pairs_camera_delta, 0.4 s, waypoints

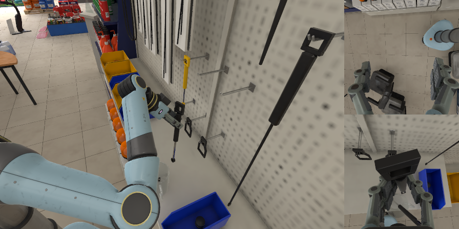R 23 35 675, 61 49 62, 42 47 -78, 20. L -872 -166 671, 10 55 83, 36 76 -54, 104. Camera 854, 2 -76 -66

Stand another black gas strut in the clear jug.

R: position x=-47 y=+33 z=+23 rotation rx=-3.4 ry=-5.8 rz=-1.9 grip=-8 | L: position x=-1 y=+0 z=+0 rotation rx=+0.0 ry=+0.0 rz=-0.1
